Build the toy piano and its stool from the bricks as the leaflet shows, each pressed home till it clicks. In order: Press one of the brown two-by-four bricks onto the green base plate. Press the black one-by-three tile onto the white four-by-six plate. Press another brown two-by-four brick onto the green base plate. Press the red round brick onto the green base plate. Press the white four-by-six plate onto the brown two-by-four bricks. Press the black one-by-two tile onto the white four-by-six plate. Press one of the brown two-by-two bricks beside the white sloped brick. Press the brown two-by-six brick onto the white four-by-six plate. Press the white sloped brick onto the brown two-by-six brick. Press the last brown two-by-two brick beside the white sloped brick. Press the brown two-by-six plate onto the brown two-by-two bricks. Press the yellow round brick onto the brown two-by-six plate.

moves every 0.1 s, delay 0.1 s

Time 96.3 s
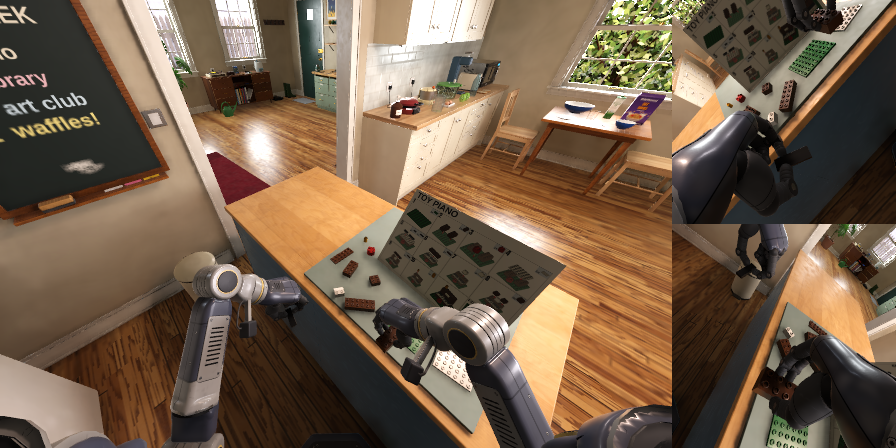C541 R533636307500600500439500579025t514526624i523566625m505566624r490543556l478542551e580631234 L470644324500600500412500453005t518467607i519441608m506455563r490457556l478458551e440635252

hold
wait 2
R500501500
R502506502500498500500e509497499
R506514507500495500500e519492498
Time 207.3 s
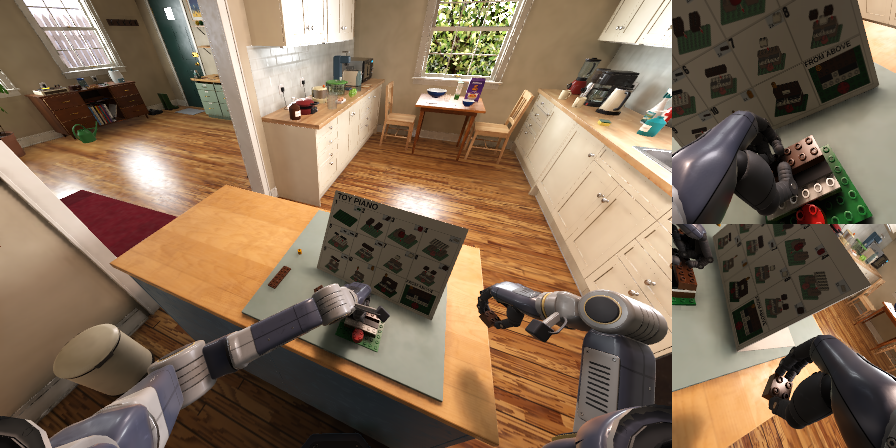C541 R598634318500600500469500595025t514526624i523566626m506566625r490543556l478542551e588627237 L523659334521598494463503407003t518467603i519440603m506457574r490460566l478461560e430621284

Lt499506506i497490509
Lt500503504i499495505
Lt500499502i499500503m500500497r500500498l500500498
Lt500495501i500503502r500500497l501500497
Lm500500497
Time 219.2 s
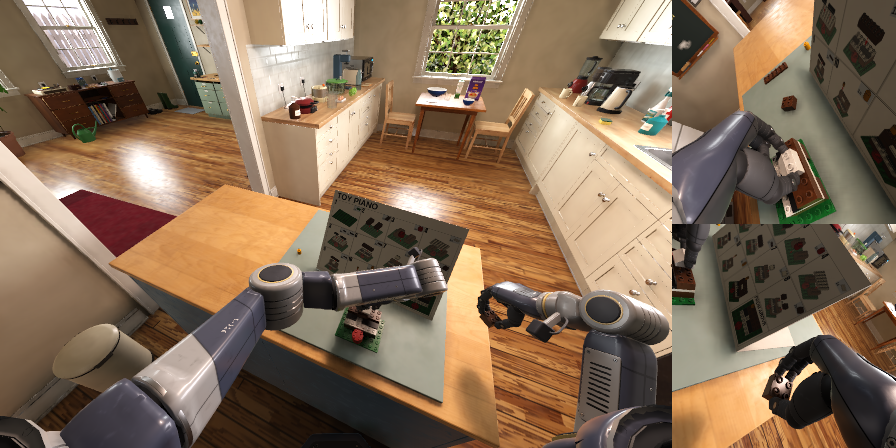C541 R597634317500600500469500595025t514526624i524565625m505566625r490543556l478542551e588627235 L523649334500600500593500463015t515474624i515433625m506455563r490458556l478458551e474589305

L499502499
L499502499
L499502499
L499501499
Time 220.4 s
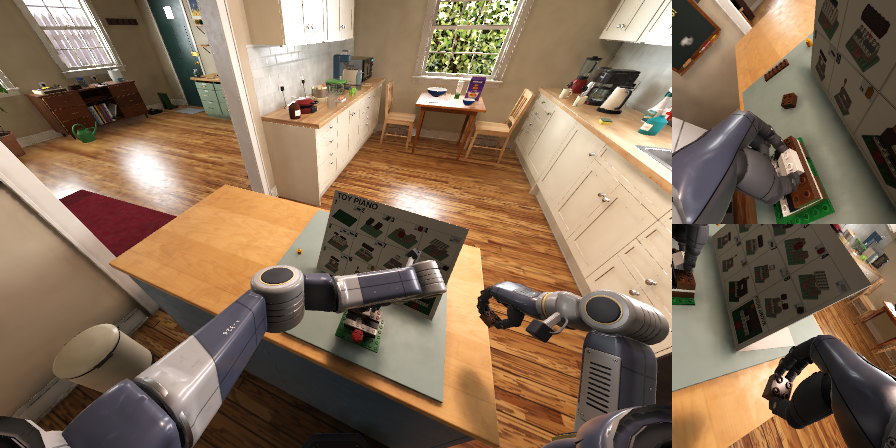C541 R597634318500600500469500595025t514526624i524565625m505566625r490543556l478542551e588627235 L523651334500600500593500464014t515474624i515433625m506455563r490458556l478458551e475590305

L499510499
L499512499
L499514499
hold
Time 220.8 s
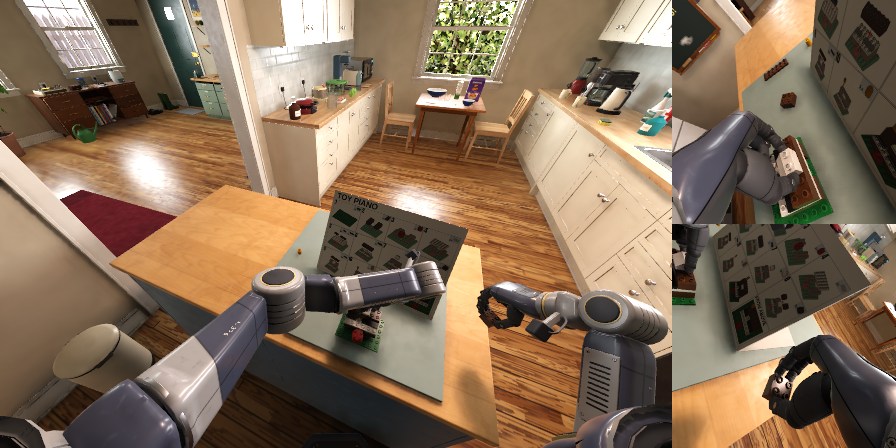C541 R598634318500600500469500595025t514526624i524565625m505566625r490543556l478542551e588627236 L523652335500600501593500464014t515474624i515434625m506455563r490458556l478458551e475591305

L499510498
L499507498
L499504498
L499501498
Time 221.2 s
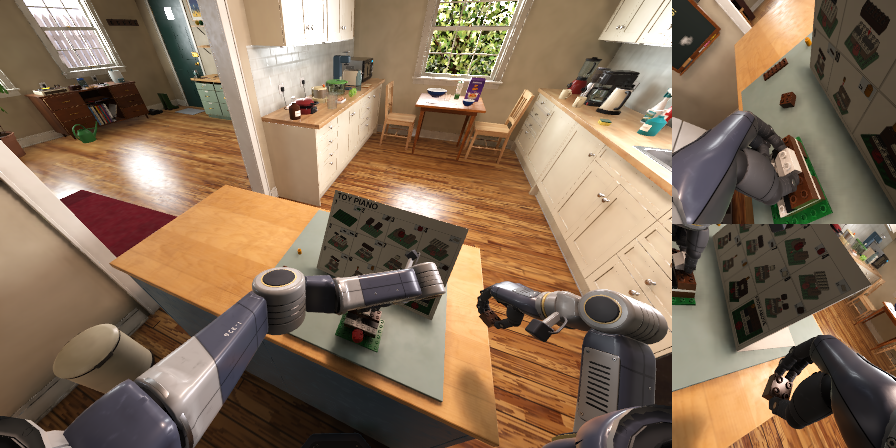C541 R598634318500600500469500595025t514526624i524565625m505566625r490543556l478542551e588627236 L523652335500600501593500464014t515474624i515433625m506455563r490458556l478458551e475591305

L499499498
hold
hold
hold
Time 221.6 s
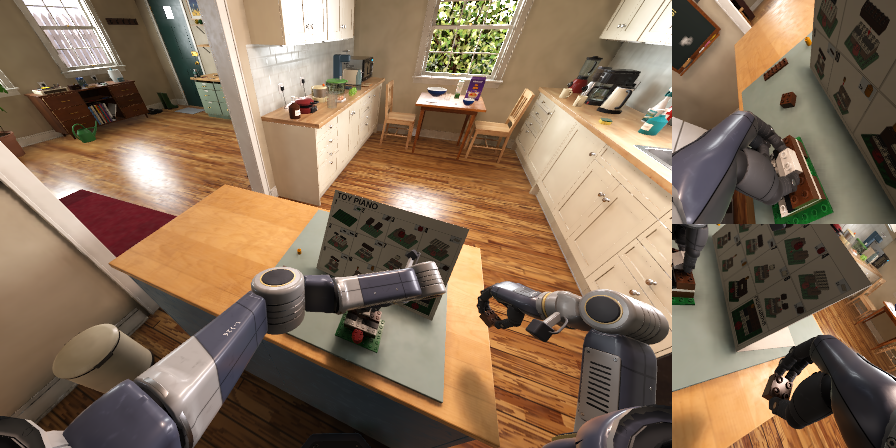C541 R598634317500600500469500595025t514526624i524565625m505566625r490543556l478542551e588627235 L523652334500600500593500464015t515474624i515433625m506455563r490458556l478458551e475591304

Lt501484496i502516496r500499500
Lt500494499i500506499
Lt500501500i500499500r500501500
Lt500502500i500498500r500501500
Lt500503500i500497500
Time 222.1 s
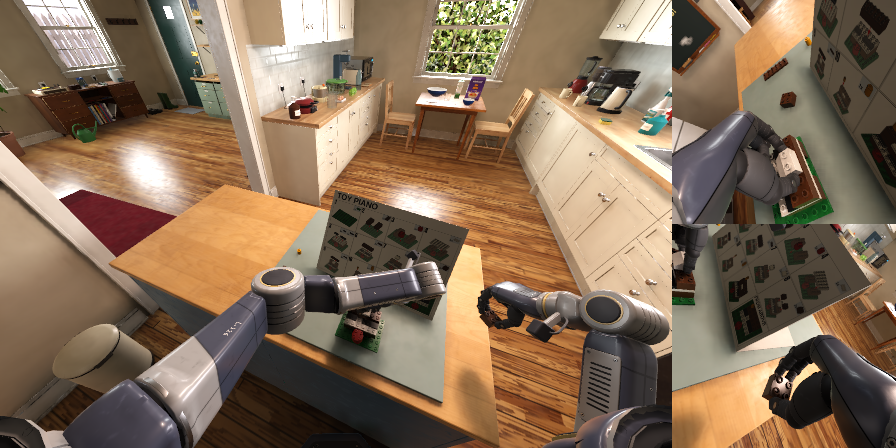C541 R597634317500600500469500595025t514526624i524565625m505566625r490543556l478542551e588627235 L523652334500600500593500464018t515476624i515431625m506455563r490458556l478458551e475591304

L499499499t500503500i500497500
hold
Lm500501504r500500503l500501503
Li500499500m500501507r500501504
L499496499m500502507l501502506
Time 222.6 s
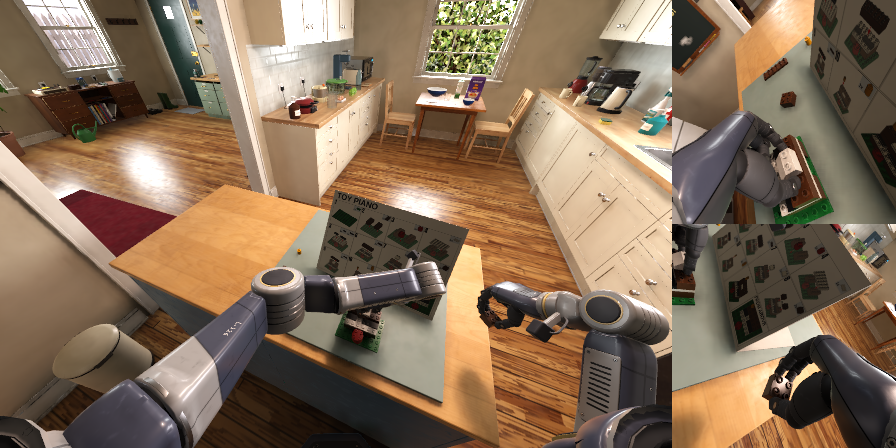C541 R597634317500600500469500595025t514526624i524565625m505566625r490543556l478542551e588627235 L523652334500600500593500464021t515479624i515428625m506456567r490459559l478459553e475591304

L499494499i500499500m500500506r500501506l500501503
L498495499m500500504l500500503
Lr500500504l500500502
Lm500500502r500500502
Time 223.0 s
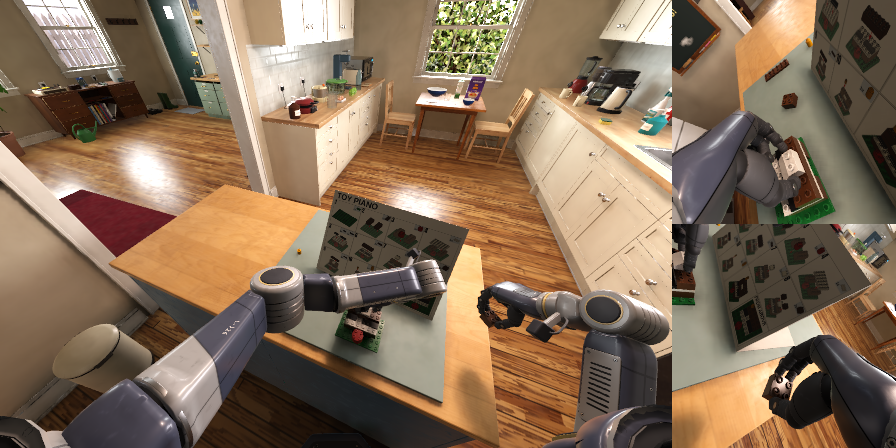C541 R597634317500600500469500595025t514526624i524565625m505566625r490543556l478542551e587627235 L523650334500600500593500464022t515479624i515427625m506457573r490460564l478460557e474590305

Lt500496500i500505500l501501503
Lr500500501l501501502
Lt500496500i500506500
Lt500496500i500506500
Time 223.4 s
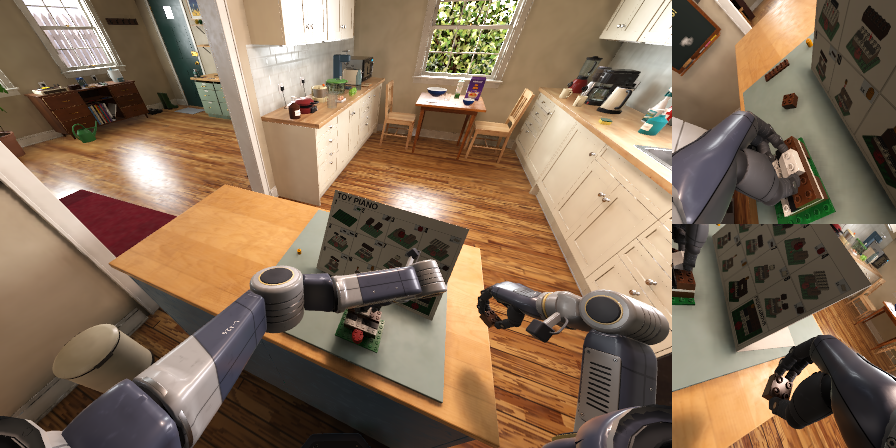C541 R597634317500600500469500595025t514526624i524565625m505566625r490543556l478542551e587627235 L523650334500600500593500464017t515476624i515431626m506457574r490460566l479461560e474590305

Li500505499
Lt501489497i502513496m500499498r500500498l500500498
Lt502481494i503520493m500500497r500500497
Lt502479493i503520493m500500497l501500497
Rt506542481 Lt502478494i503520494m500500497r500500497l501499497
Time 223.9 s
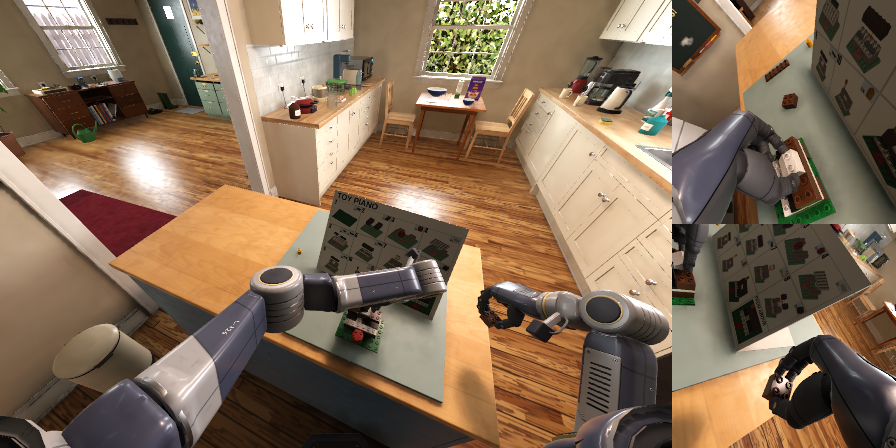C541 R597634317500600500469500595025t514526624i524565625m505566625r490543556l478542551e588627235 L523650334500600500593500464015t515475624i515434625m507457572r490460564l479461558e474590304

Lm500500497r500500497
Lm500500497r500500497l500500498
Li503521493m500500497r500500497l500500498
hold
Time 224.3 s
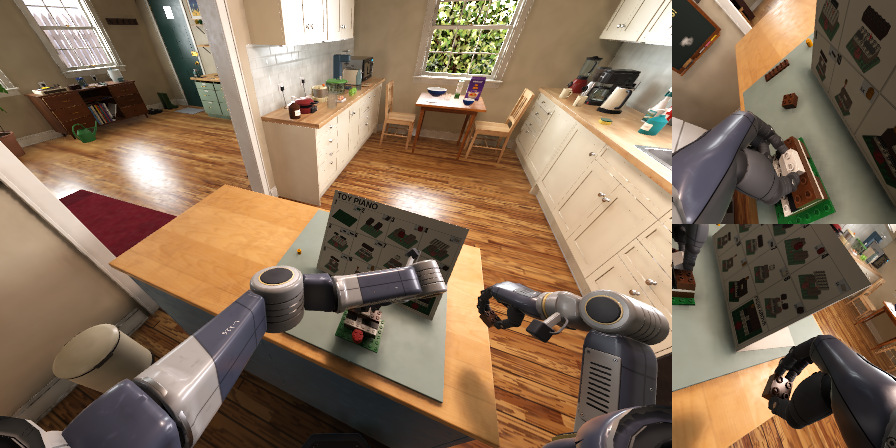C541 R597634317500600500469500595025t515526624i524566625m505566625r490543556l478542551e587627235 L523650334500600500593500464014t515474624i515433625m507457568r490460561l479460555e474590305

Lm500500497r500499497l500499498
hold
hold
Lm500499498r500499499l500499498
hold
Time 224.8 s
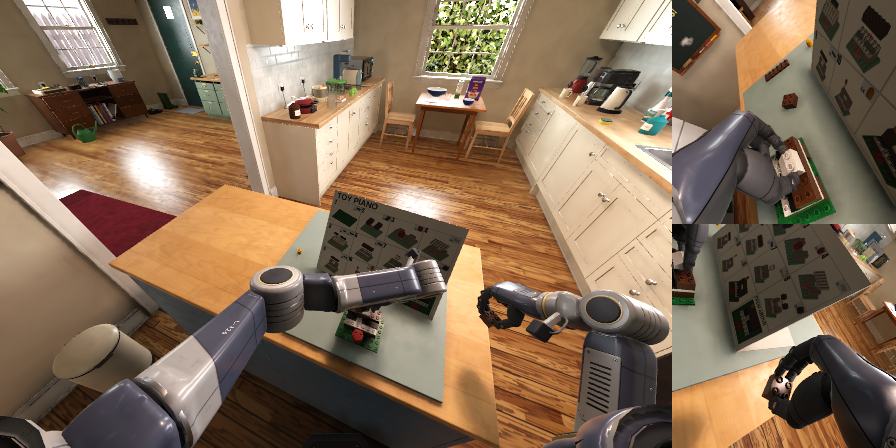C541 R597634317500600500469500595025t515526624i524566625m505566625r490543556l478542551e587627235 L523650334500600500593500464014t515474624i515433625m507456563r490459557l478459551e474590305

hold
L498500499t501480494m500499499r499499499
hold
L497500498
hold
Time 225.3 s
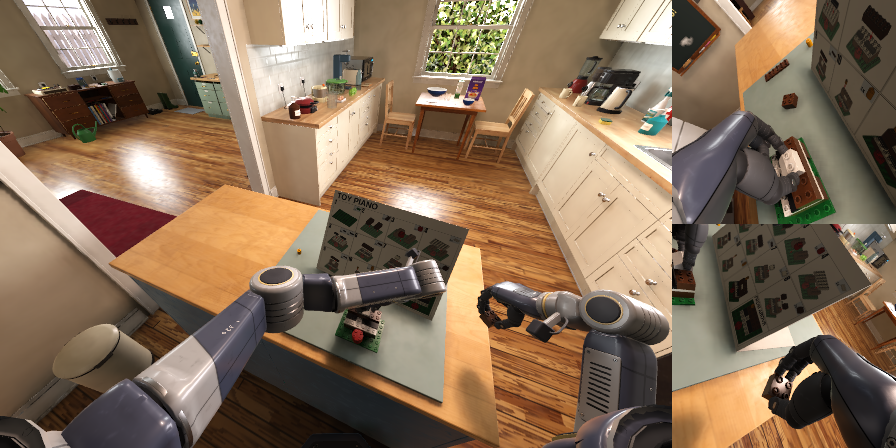C541 R597634317500600500469500595025t515526624i524566625m505566625r490543556l478542551e587627235 L522650334500600500593500464015t515474624i515433625m507455563r490458556l478459551e474591305

hold
L499500498
L500500498
hold
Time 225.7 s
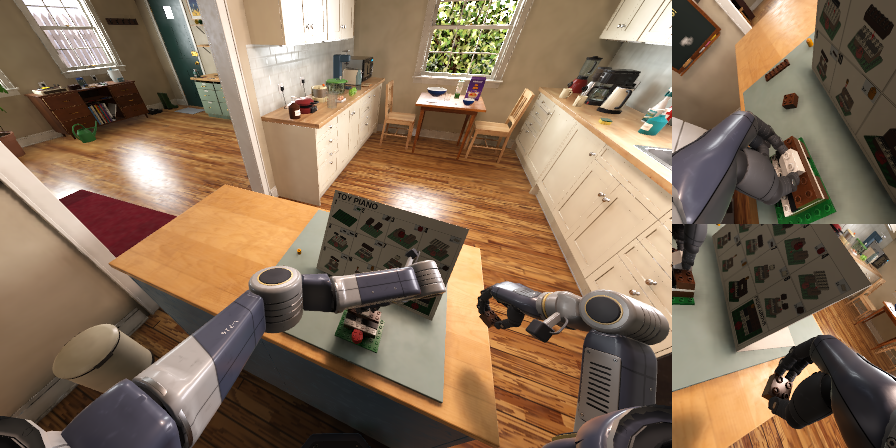C541 R597634317500600500469500595025t515526624i524566625m505566625r490543556l478542551e587627235 L522650333500600500593500464015t515474624i515433625m507455563r490458556l478459551e474591305

L500500499
L500500500
hold
L499499500
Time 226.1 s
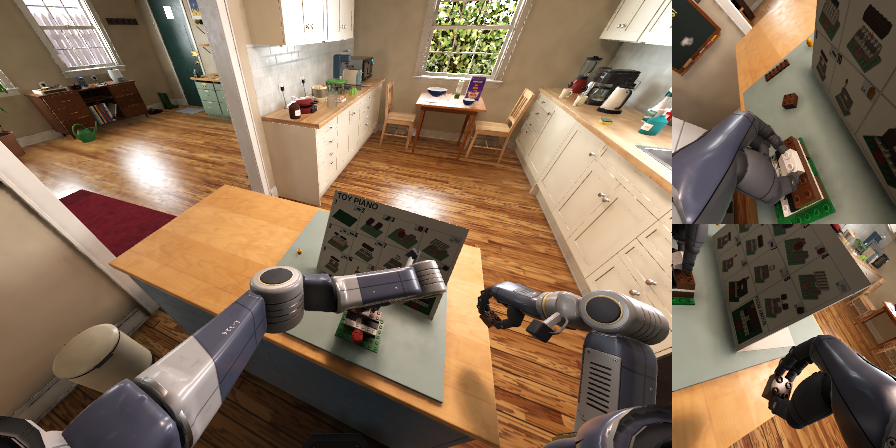C541 R597634317500600500469500595025t515526624i524566625m505566625r490543556l478542551e588627235 L523650334500600500593500464015t515474624i515433625m507455563r490458556l478459551e474591304

hold
L498500499
Rt504542481i497477491
hold
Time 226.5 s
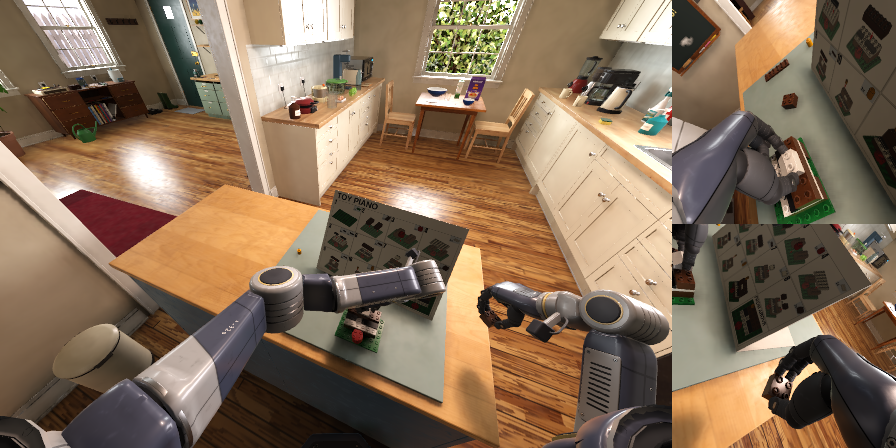C541 R597634317500600500469500595025t515526624i524566625m505566625r490543556l478542551e587627235 L522650334500600500593500464015t515474624i515433625m507455563r490458556l478459551e474591305

L499500498
hold
L499503499
L499507499
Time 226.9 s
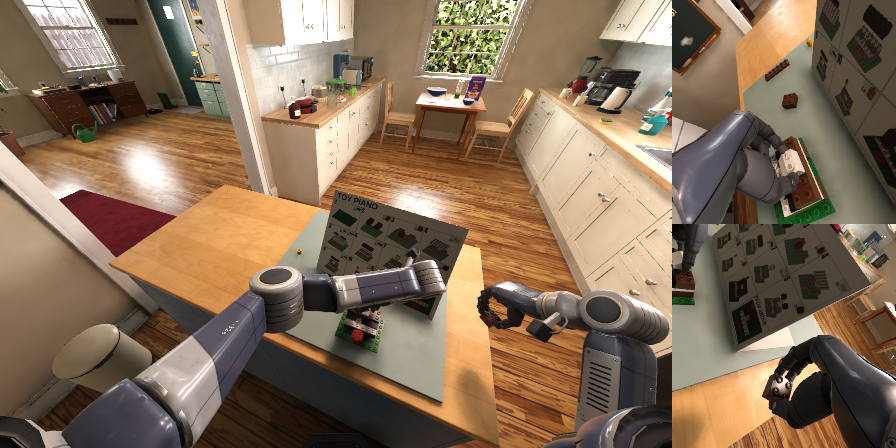C541 R597634317500600500469500595025t514526624i524565625m505566625r490543556l478542551e588627235 L523651334500600500593500464015t515474624i515433625m507455563r490458556l478459551e474591304

L499508498
L499509498
L499510499
L499511498
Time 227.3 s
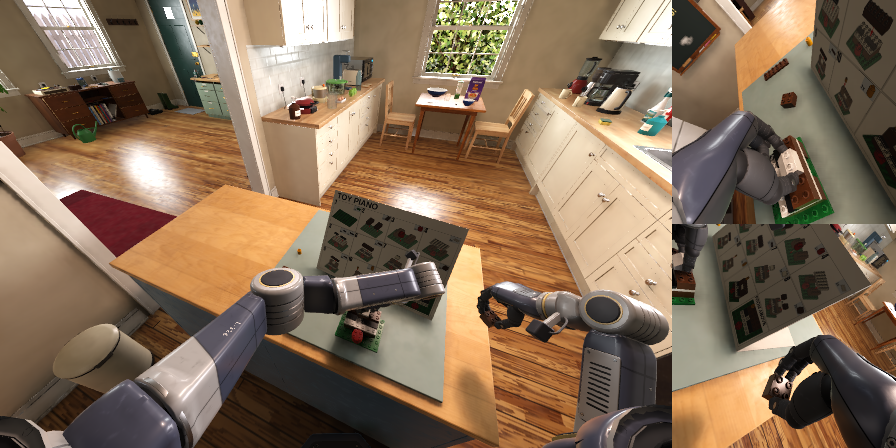C541 R598634318500600500469500595025t514526624i524565625m505566625r490543556l478542551e588627236 L523652334500600501593500464015t514474624i515433625m507455563r490458556l478459551e475591305

L499511498
L499509498
L499506498
L499503498e501498501
L499500498
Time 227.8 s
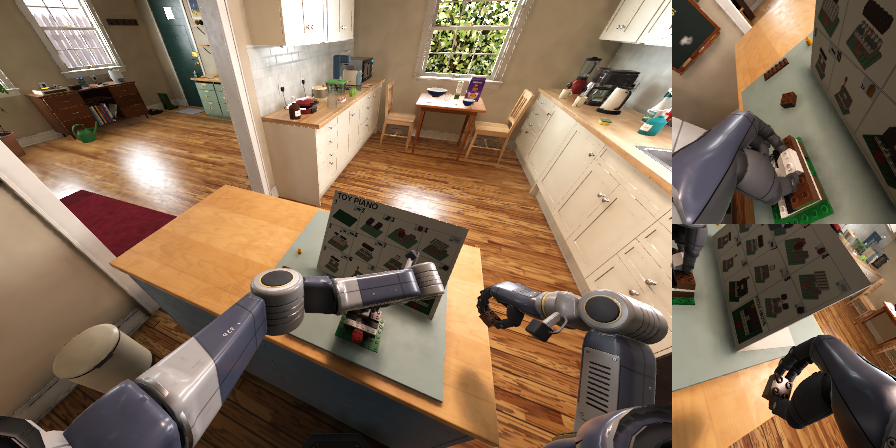C541 R598634318500600500469500595025t514526624i524565625m505566625r490543556l478542551e588627236 L523652334500600500593500464015t514474624i515433625m507455563r490458556l478459551e474591305

L499498498
hold
hold
hold
